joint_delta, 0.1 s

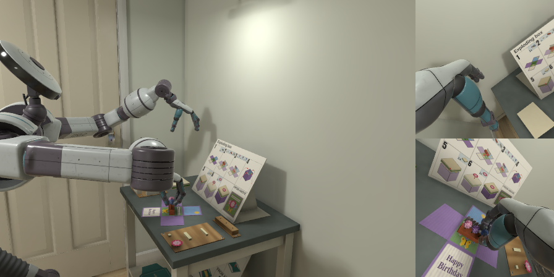R joints 123 36 -101 126 46 -95 102, 651 -50 861, 3 -9 -100, 98 -20 5, 14, tips 21 39 154, 34 73 155, 9 72 154. L joints 107 54 -46 95 62 -89 30, 834 370 1098, 0 0 -100, -100 0 0, 119, tips 22 14 152, 30 -130 154, 6 -130 154. Torso joints 352. Base. Camera 351 -1244 1400, 35 91 -21, 93 -36 2

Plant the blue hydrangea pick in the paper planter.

R496500498499494501501487t501505499i500497499m500499499 B500500500
